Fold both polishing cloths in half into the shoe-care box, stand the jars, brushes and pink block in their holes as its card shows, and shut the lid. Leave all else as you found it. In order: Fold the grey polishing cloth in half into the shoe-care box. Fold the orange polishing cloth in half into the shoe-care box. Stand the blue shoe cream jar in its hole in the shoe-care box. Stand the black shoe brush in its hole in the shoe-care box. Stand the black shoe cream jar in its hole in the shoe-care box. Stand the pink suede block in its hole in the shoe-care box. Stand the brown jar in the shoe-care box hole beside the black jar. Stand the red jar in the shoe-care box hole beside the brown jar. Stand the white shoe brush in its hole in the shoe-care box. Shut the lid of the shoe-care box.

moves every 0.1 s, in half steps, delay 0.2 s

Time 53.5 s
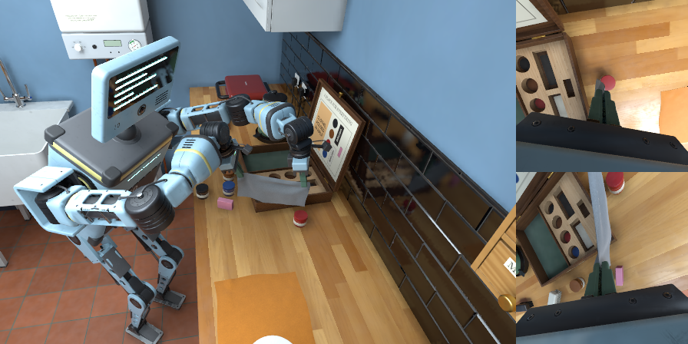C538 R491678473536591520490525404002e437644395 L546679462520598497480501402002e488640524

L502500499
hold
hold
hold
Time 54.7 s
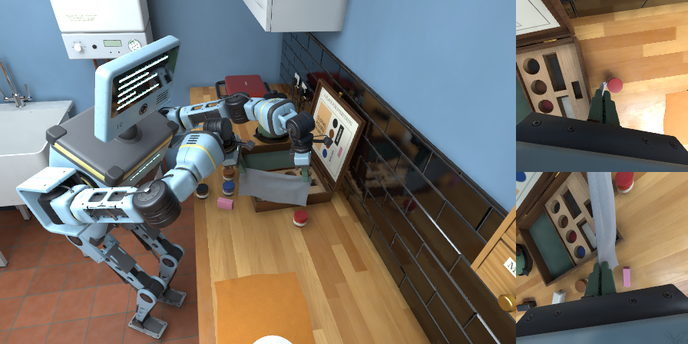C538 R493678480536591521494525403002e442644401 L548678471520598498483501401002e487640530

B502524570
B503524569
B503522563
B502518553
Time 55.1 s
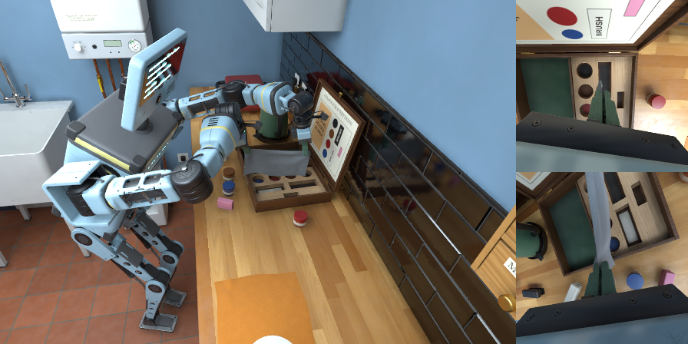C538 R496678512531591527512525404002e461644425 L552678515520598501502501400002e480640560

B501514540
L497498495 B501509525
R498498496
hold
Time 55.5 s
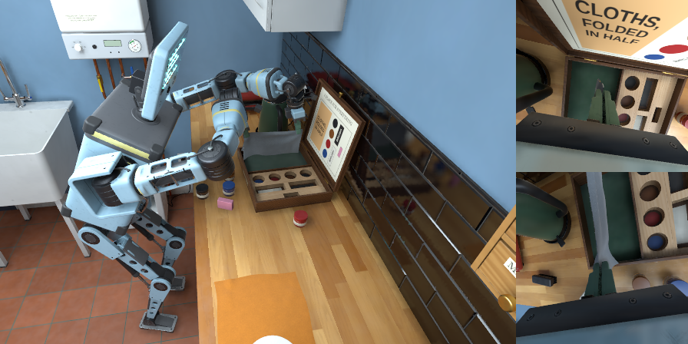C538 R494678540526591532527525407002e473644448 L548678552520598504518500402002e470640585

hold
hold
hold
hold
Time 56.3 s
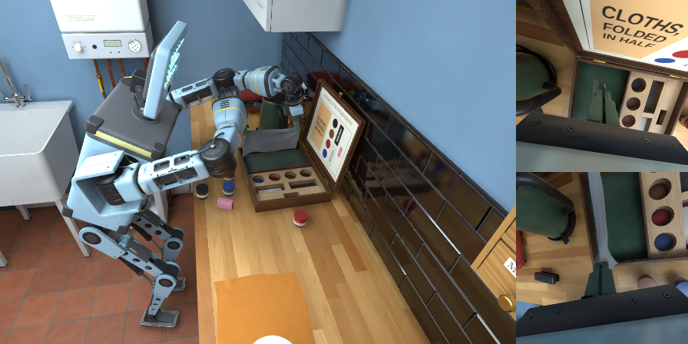C538 R493678543526591533529525407002e474644450 L547678555520598505519501402002e469640587

hold
hold
hold
hold
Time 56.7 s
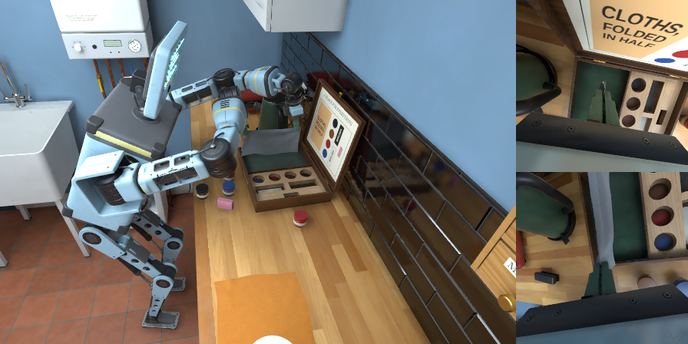C538 R493678543526591533529525407002e474644450 L547678555520598505519501402002e469640587

hold
hold
hold
R504498516 L503498519
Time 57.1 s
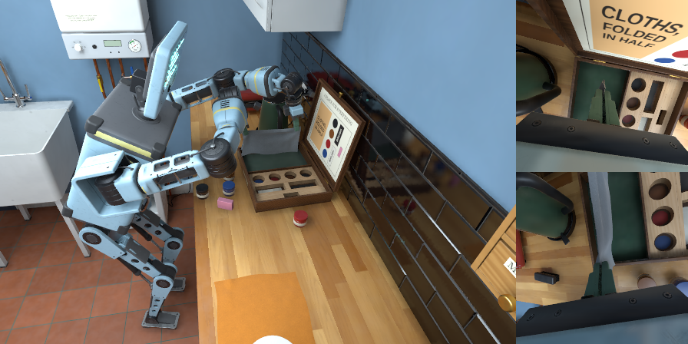C538 R493678543526591533529525407002e474644450 L547678555520598505519501402002e469640587

R508498537 L505496540
R511502560 L509500565
R511512569 L512510575499498498500
R511536551 L512536557
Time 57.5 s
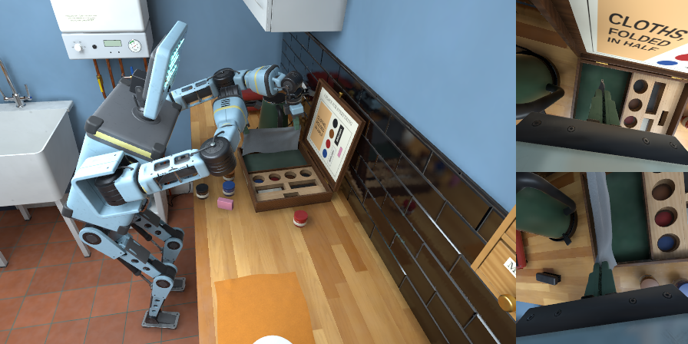C538 R494678546526591533529525407002e474643454 L548678558520598505519501402002e468640589

R508558523501498497500 L508558528
R508566494 L507566496
R507562474 L508562476
R507556462 L508556464
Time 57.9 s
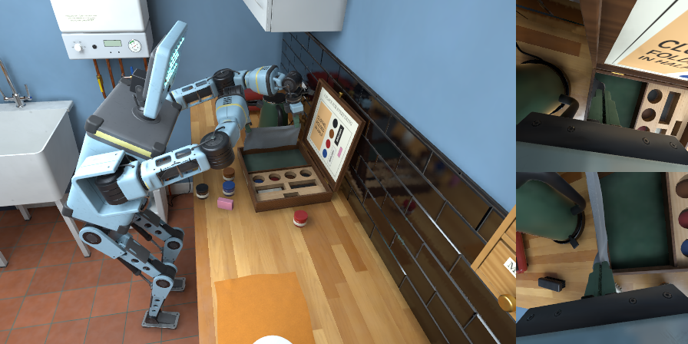C538 R496685557526591532529524408002e472647464 L550685570520598504520500402002e467644595

R509550457 L510550459
R511546456496502500500 L511546456
R511544456493504499500 L510544454
R511544456492502497500 L510544454
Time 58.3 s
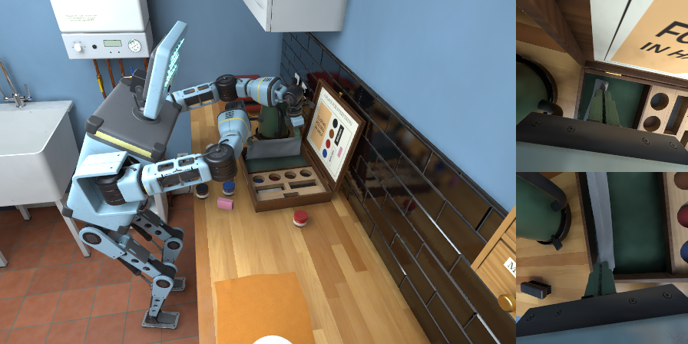C538 R498697550527591533530525408002e476653456 L551697563520598505520500402002e470650593

R511546456492502497500 L511546456
R511546456492502497500 L511546456
R509544457493504499500 L511544456
R509538461493504499500 L509538461
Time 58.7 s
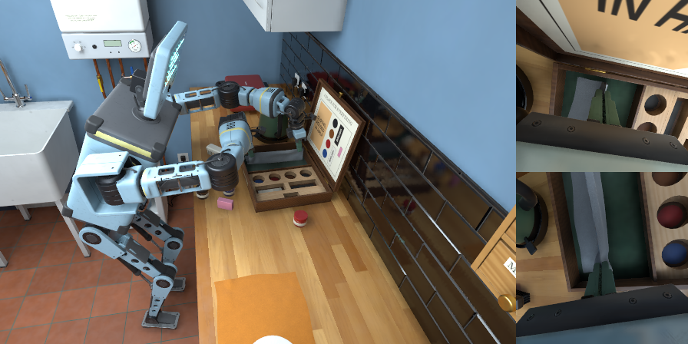C538 R500707540528592527528519406002e477657449 L554707554520598504520500402002e473655585

R507532469492502497511 L508532467500500500511
R504518482 L506518481
R503506492 L503508492
R503500489 L502500490
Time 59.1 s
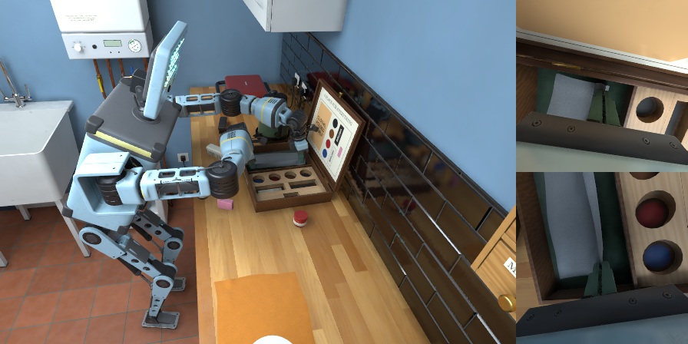C538 R502715532530593522526514404010e478660444 L556715545520598505520500402002e475660577

R504500482 L504500482
R505496475 L505496475
R505494475 L504494473
R505494484 L504494482
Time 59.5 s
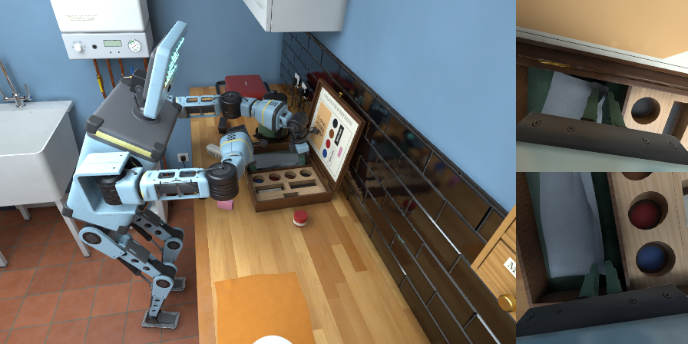C538 R503716529530593521526513404013e478660442 L556716543520598504520500402013e475660573

hold
hold
R502478499 L500480500
R501454497 L500460500
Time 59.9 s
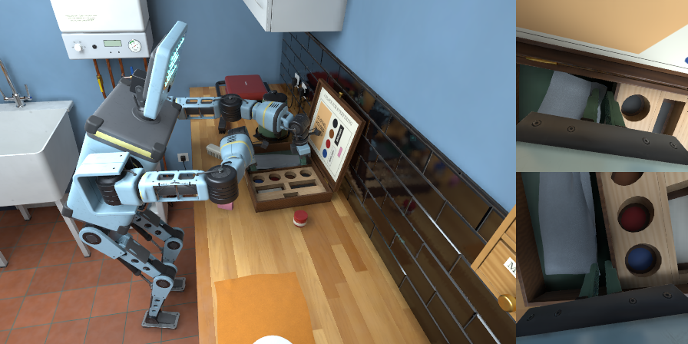C538 R503715526530593521526513404013e478660438 L557715539520598505520500402013e476661568

R500432496 L501444497
R502428487498498501509 L498442492500500500506
R511442460492486506500 L500448487501490497500
R519466432484474513517 L499460480502478495514
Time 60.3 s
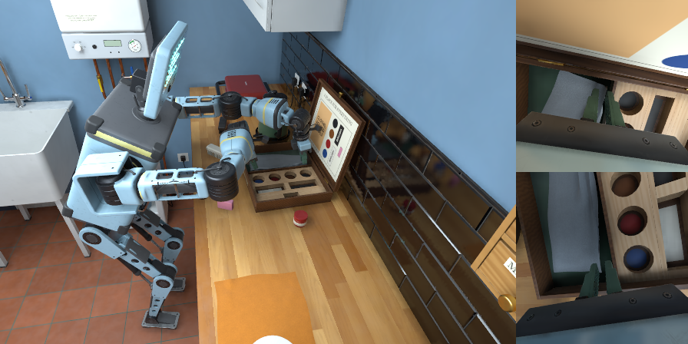C538 R504707525530593521526513404013e477655438 L557708539520598504520500402013e475657567

R525490410481468515500 L500476473504468491500
R526502403481464515510 L500486470506460490510
R527508400481464515500 L499496467504458491500
R525508406481466515505 L499502467503458489506
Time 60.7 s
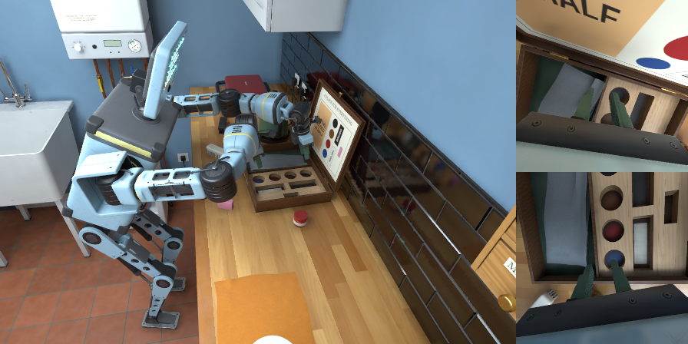C538 R507698512521597516540507409031e476652430 L557699535523597509534501406030e475652563

R521508424483472511500 L497506472504464491500
R514506445489478508500 L498504479503474494500
R507502469493488504500 L499502489503486496500
R503500489
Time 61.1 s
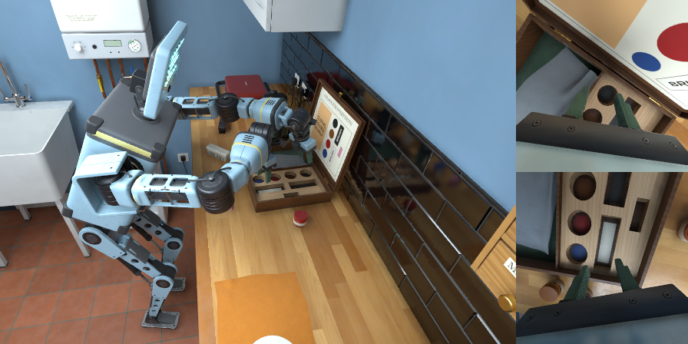C538 R512700493507599507561501421046e475653421 L557699528526595519560500420046e473653552

R502500499
L500500500
hold
hold
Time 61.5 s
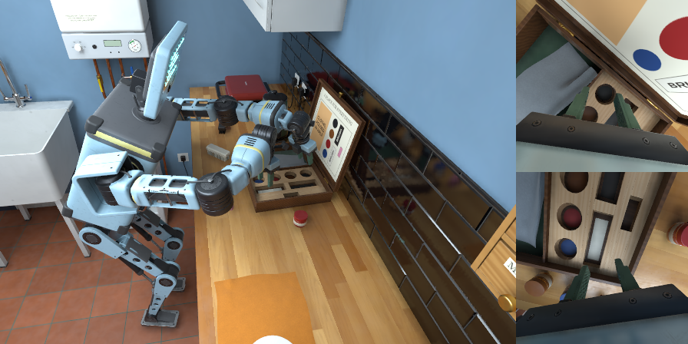C538 R513700489505600504565500424046e474653420 L557699527526594522565500424046e473654548

hold
B500497497
B501493491
B503488484
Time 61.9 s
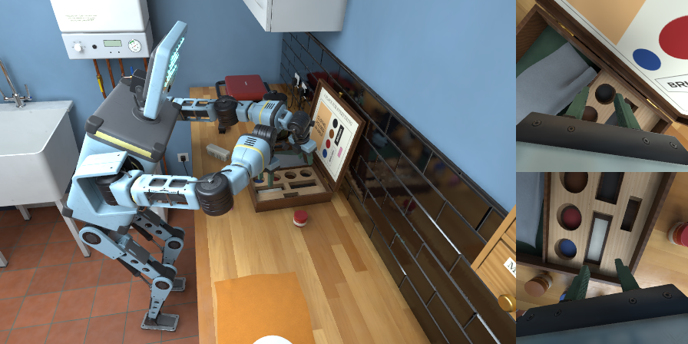C538 R513700489505600504565500424046e474653420 L557699526526594522565500424046e473654548

B504483478
B504478472
B504475467
B505471463
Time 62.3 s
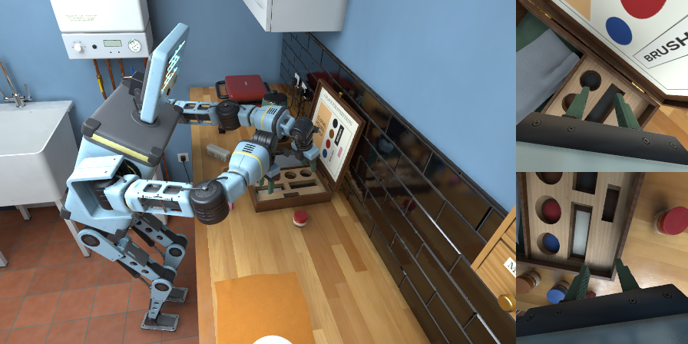C538 R514700476506600504561499421046e472653411 L559699511527594520561500421046e476654539

B506468459
B506465455
B506463452
B506463452
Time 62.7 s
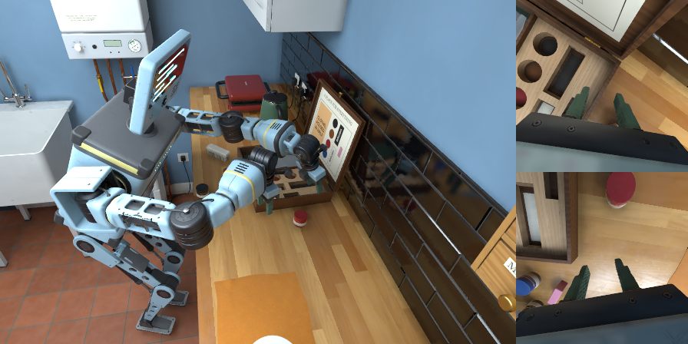C538 R512700448506600503551499414046e463653389 L561699478529594517551500414046e481654516

B506462451
B506463452
B506464453
B506465455
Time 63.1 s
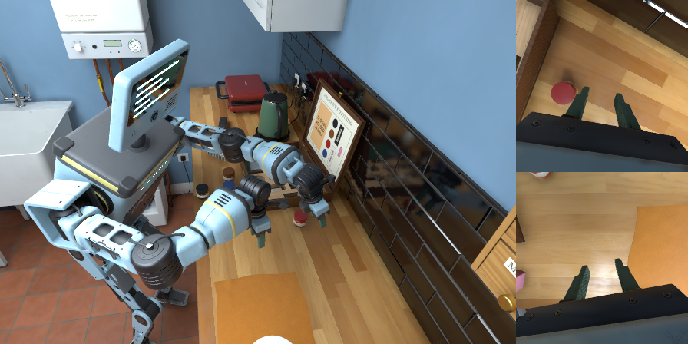C538 R505700412507600502538500408046e448653362 L557699435532594513538500408046e484654484

B505467457
B505470461
B505474466
B504478471
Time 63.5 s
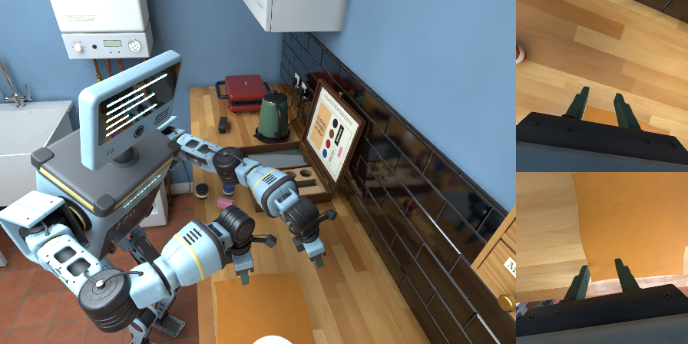C538 R494700381507600502526500403046e431653338 L549699396533594509525500403046e483654455

B503482476
B503486482
B502491489
hold
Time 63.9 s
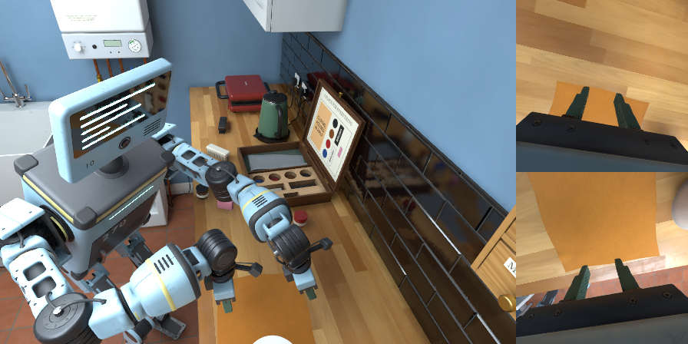C538 R485700363507600501518500402046e417653324 L541699373534594506517500402046e480654435

hold
hold
hold
hold
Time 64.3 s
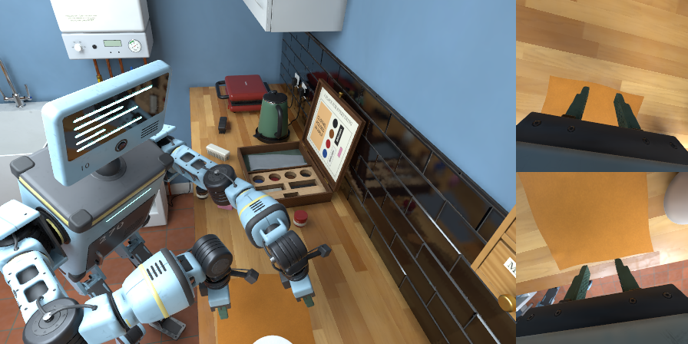C538 R483700360507600501516500401046e414653321 L540699370534594505516500401046e479654431

R498522501 L498522501
R498546505 L497546504500502500500
R497566506500502500500 L498566505
R498572505502502499500 L497572504500502500500
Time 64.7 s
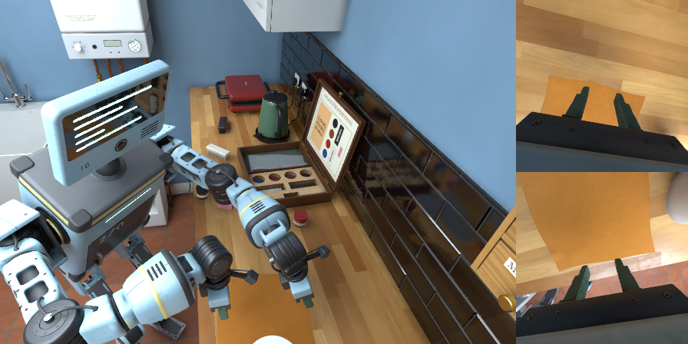C538 R483703360507600501516500401046e414654321 L539702370534594505516500401046e480654432

R497564504 L497564504
R499550503 L496550502
R499534503 L500534500
R499524503 L500524500
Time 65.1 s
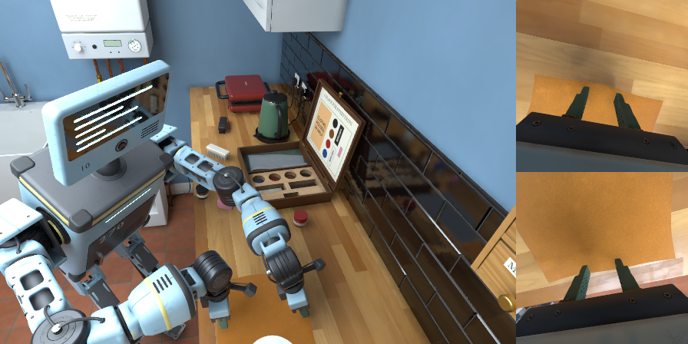C538 R483717361507600501515500401046e414662320 L539716371534594505515500401046e485660437

R500512500 L500510500
L500510500
hold
hold
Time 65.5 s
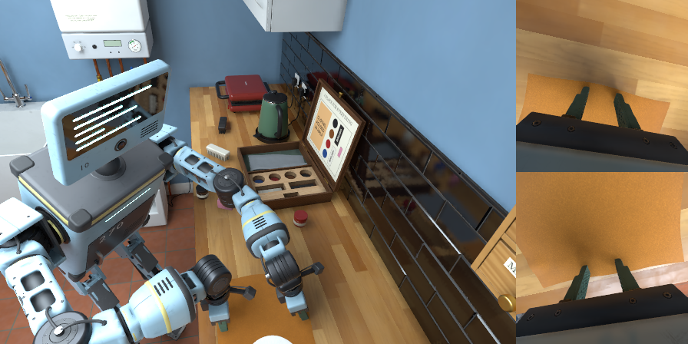C538 R483720362508600501516500401046e414664320 L539719371534594505515500401046e485662437

R500508500501500502492 L500510500501500502492
hold
R500508500500500500492 L500510500500500500492
hold
R500508500501500502492 L502510499501500502492
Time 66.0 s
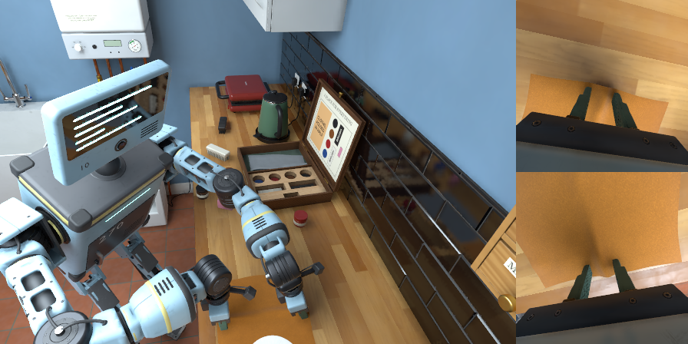C538 R482720362507600501516500401032e414664320 L539719371534594505515500401032e485662436

hold
R501508497501500502492 L500510500501502502492
L500510500
R500508500500500500493 L502510499500500500493
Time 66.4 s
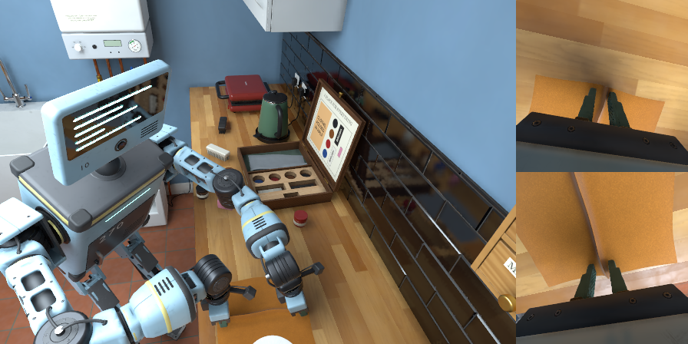C538 R482720362507600501516500401017e414664320 L539719371534594505515500401016e484663436

hold
R500508500500500500497 L500510500501500502497
hold
R500508500501500502497 L501510502501500502497
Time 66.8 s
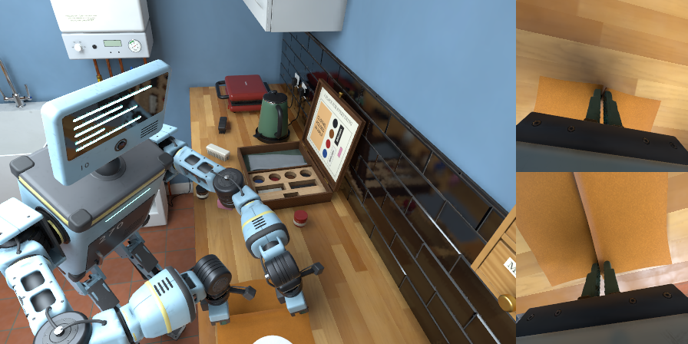C538 R482720362508600501515500401003e414664320 L539719371535594505514500401003e485662437

hold
hold
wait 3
R500490500 L501492502
R500470500502500499500 L501470502
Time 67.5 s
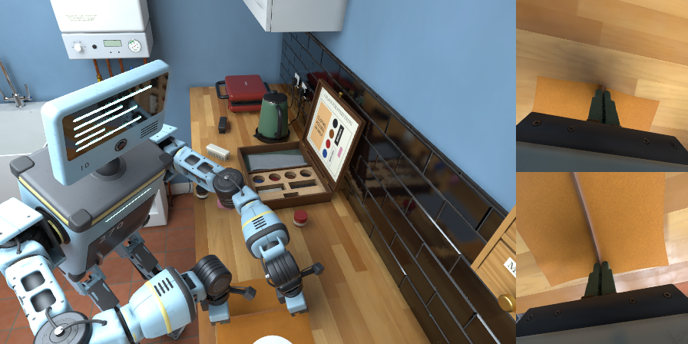C538 R482720362507600501515500401002e414664320 L539719371534594505514500401002e485662436

R503440501512500496500 L502440499499500503500
R502422504523498492500 L498422501498500505500
R502416508528496490500 L500418509497500508500
R504420521528498490500e482480487 L505422518497502508500
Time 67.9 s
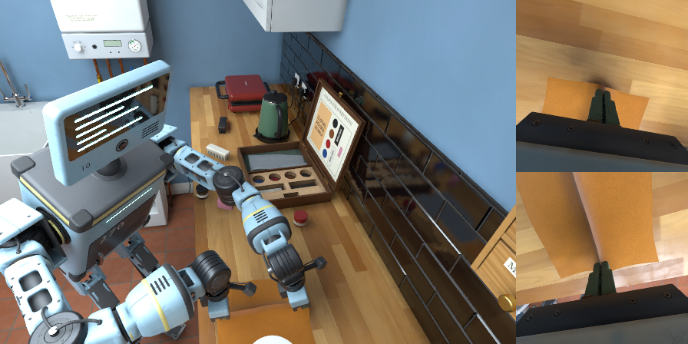C538 R483712362509599507516505401002e413662319 L539711371533594505514500401002e484659436

R509426547526504489500 L510428528499508507500
R514432574528512488500 L515436537499516507500
R516450595528516488500 L516452548500522509500
R521460606527518486500 L520462555500526509500
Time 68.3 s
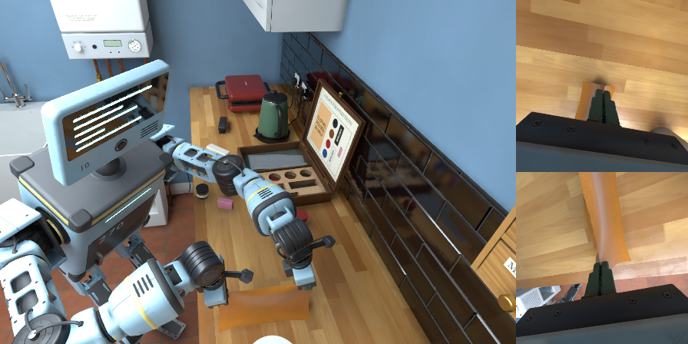C538 R484695369518595526516524404002e410658316 L540694375528596503510500401002e485651439

R524468611527518486500 L521470561500526509500
R524470611524516485500 L519472562499524507500
R524474611515518490500e538480543 L517472563500524504500
R524472611507522496500 L516474561501524502500
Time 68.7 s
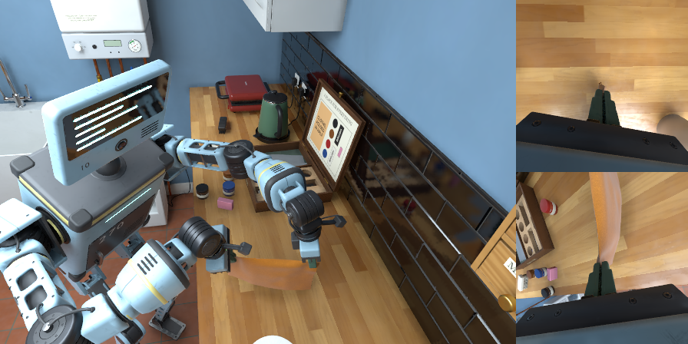C538 R489686392531586540507541409002e414658321 L544686387522598498492500400002e492645452

R524472607502524499500 L514476562500524500500
R524476602500524500500 L514476558500524500500
R519482580500520500500 L511478546500520500500
R512488554500514500500 L508486532501514502500
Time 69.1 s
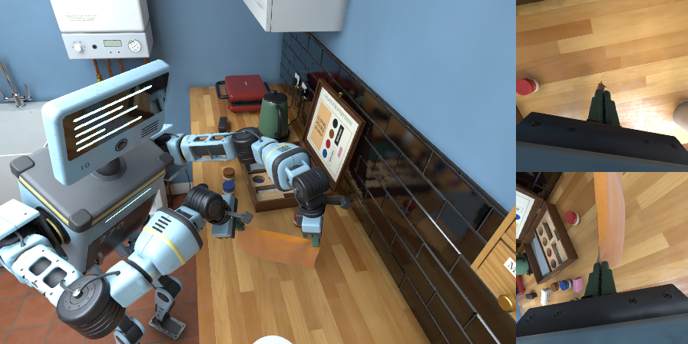C538 R494680415540583538494544411002e424651333 L548680401520598494474500403002e497642467

R508492528 L504494516
L502498504
hold
hold
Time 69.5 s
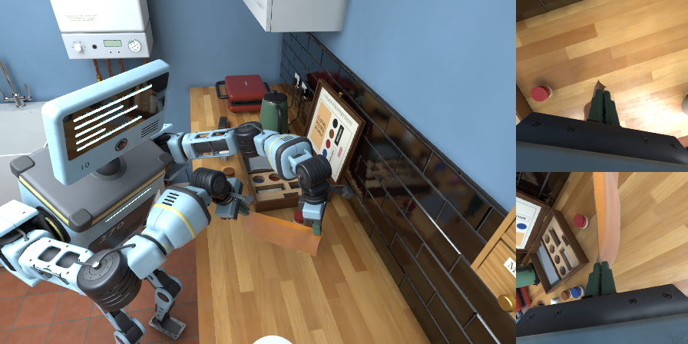C538 R497678426543583534486544411002e430646345 L549678407519598493466500406002e498641474

R500500500
hold
hold
L500500500
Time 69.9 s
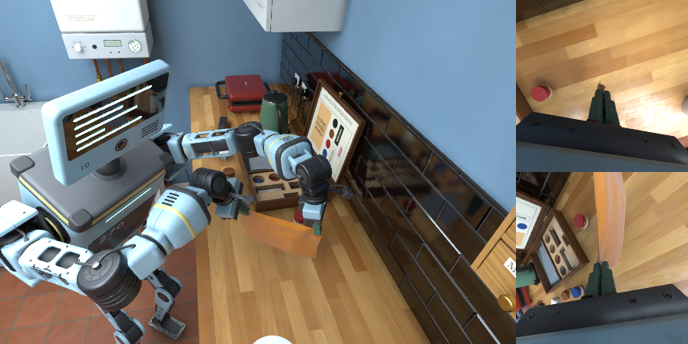C538 R497678425543583535486544411002e430646345 L549678407519598493467500406002e498641474

hold
hold
hold
B500503505
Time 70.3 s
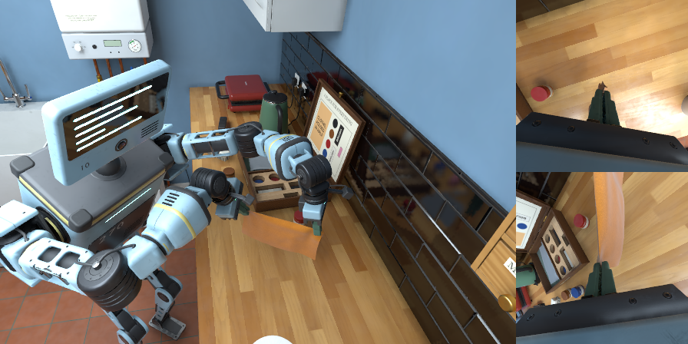C538 R497678425543583535486544411002e430646345 L549678407519598493467500406002e498641474

B499508512
B498514521
B497519530
B496524537
